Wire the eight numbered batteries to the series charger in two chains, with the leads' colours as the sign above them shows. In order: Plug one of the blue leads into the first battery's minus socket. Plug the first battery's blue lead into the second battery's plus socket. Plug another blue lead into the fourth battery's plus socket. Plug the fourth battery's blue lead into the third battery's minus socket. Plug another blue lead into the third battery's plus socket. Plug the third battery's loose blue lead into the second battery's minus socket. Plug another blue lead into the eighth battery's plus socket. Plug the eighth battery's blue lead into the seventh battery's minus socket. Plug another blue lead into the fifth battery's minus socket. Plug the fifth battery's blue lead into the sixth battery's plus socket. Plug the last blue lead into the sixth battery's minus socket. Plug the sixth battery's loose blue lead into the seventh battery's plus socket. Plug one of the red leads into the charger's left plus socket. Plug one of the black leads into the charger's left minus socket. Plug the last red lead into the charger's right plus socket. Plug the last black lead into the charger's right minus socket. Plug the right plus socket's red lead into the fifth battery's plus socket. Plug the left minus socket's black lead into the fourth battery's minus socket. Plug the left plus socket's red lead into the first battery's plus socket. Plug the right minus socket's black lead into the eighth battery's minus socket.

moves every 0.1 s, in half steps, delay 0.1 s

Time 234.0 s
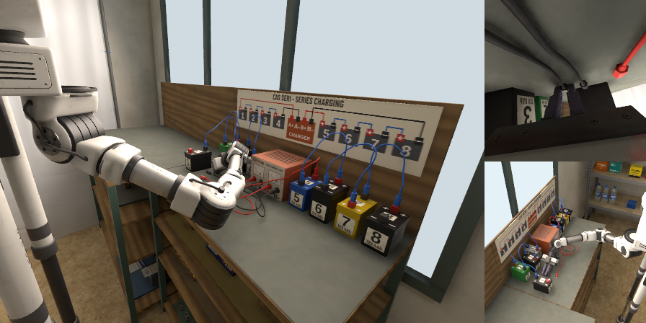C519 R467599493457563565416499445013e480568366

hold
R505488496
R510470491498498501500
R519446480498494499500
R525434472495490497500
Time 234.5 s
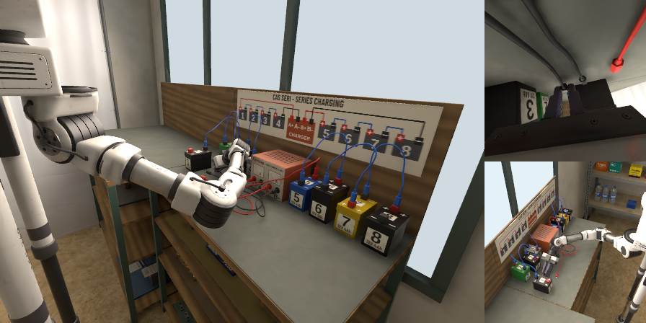C519 R469595492456563564417498444013e481566365

R530438466491482492500
R528450469488476489500
R527462471486470487500
R526468474483468486500e518440532
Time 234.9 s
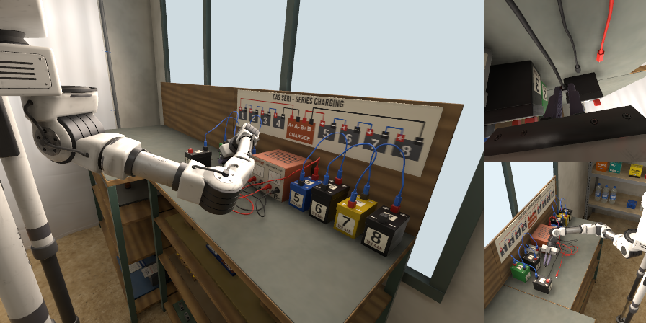C519 R475583485452570553425499434013e484557366

R526470474485468484500e516438533
R525470472487468483500e513440530
R527470471487468483500
R529470471489468482500
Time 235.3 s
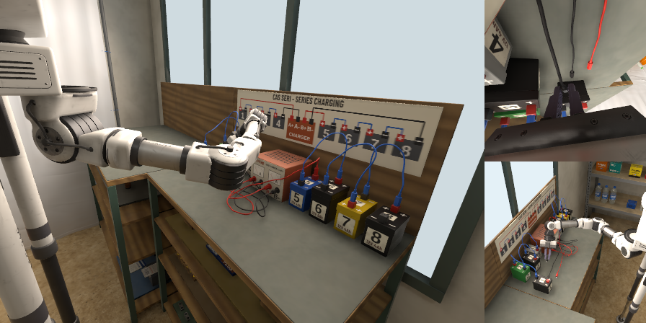C519 R480577480450580534443499418013e487545372

R529472471491468482500
R529472471491468482500
R531472472490468480500
R531472472492468479500
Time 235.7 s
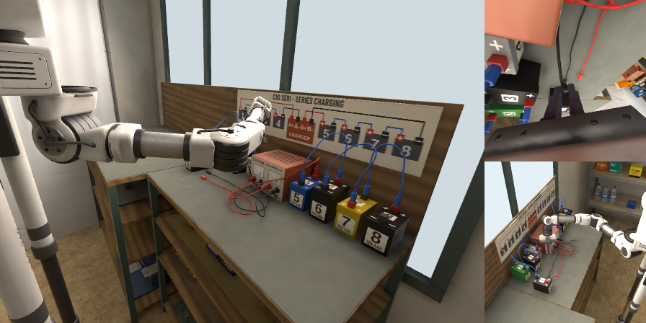C519 R486571474455588517463499407013e488536377

R531474472494468479500
R531474472496468478500
R534474473496468478500e498460501
R534474473498468478500e498456501
